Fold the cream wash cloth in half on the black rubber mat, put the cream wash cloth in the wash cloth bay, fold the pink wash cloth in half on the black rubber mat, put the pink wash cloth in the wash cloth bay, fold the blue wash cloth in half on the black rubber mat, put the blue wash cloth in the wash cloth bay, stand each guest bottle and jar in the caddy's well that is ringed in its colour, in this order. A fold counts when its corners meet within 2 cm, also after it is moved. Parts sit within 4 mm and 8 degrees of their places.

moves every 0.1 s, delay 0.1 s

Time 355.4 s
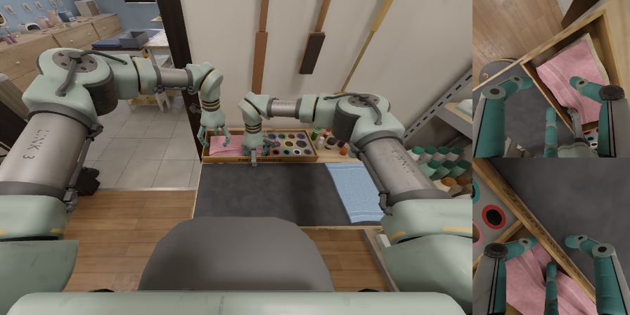C548 R522626364513599496407511464052t500466646i529517647m471517647e570550326 L480608371501600500499500600067t500541647i536479647m464479647e431530323 E500549

L501499496500492502500
R501498498501500501500 L501499495500487503500
R501497498m500499500 L502499494499483504500
R501496498502499501500 L502499493499480504500
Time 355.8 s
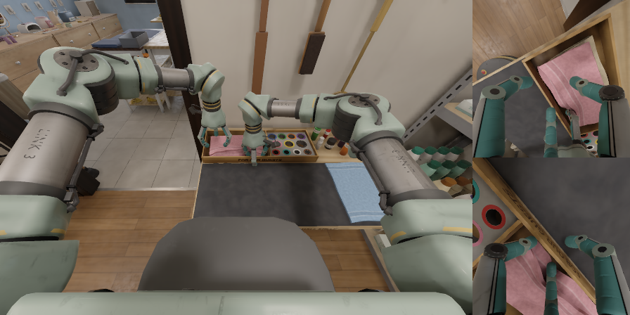C548 R522626363513599497407511464052t500466646i529517647m471517647e571550326 L481608370498600500488500599067t500541647i536479647m464479647e432530324 E500549

R500496499502499501500 L503500492499478504500
R500496499503498501500 L502501492499477504500
R500495499503498501500 L503502492499476504500
R501495499503497502500 L502502492499476505500
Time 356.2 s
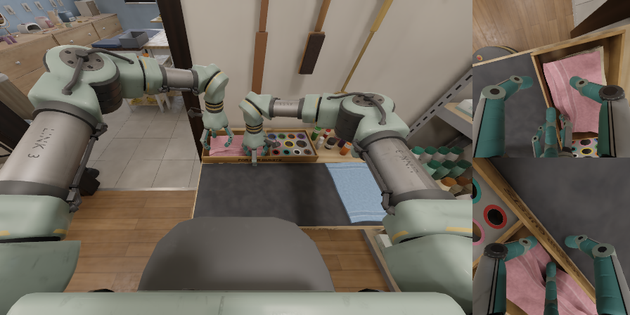C548 R522625363512599499408511462052t500466646i529517647m471517647e572550325 L481608368494600497464500593067t500541647i536479647m464479647e435529324 E500549

R501495499504497502500 L503503492499476505500
R501495499504496502500 L502504492499476505500
R501494499505495503500 L503505492499477504500
R501493499506494504500 L502505493499479504500
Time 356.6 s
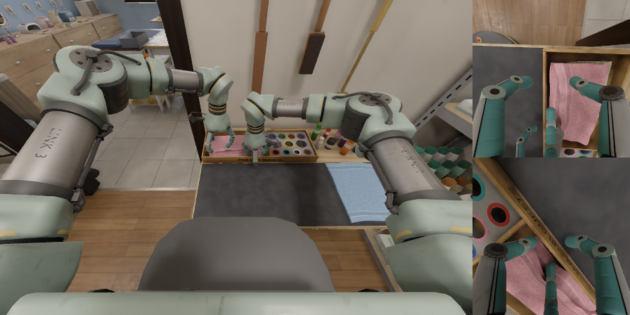C548 R522624364509599504409510459052t500466646i529517647m471517647e575549325 L482610366490599494441499581067t500541647i536479647m464479647e437530324 E500549

R501493500507492505500 L501506493499481503500
R502493500507490506500 L501507494499483503500
R502494501506489506500 L501507494499486503500
R502495501505488506500 L501507496499489502500
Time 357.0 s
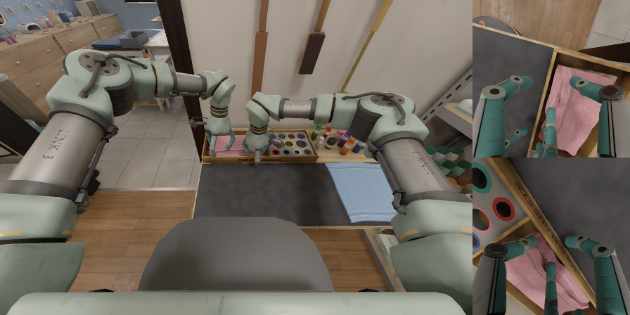C548 R522622364503599512413508451052t500466646i529517647m471517647e581549323 L482612364488599491427497568067t500541647i536479647m464479647e439532325 E500549

R502496502504488506500 L501507497500492501500
R502498502503487506500 L500509498500495501500
R503499503501487506500 L500510498
R503500503500487507500 L499511498
